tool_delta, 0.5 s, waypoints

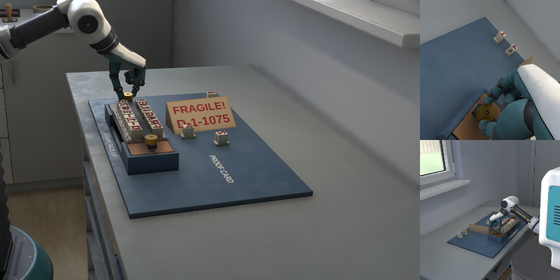R -179 462 1294, 0 100 1, 84 0 55, 10, tips 11 30 125, 18 65 126, 7 44 69, -10 42 62, -22 41 56. Base. Camera 548, 2 41 91, 100 -5 0

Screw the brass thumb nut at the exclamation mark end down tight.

R500500501500500500507t498496499i503504499m500500499r500500500l500500500 B500500500
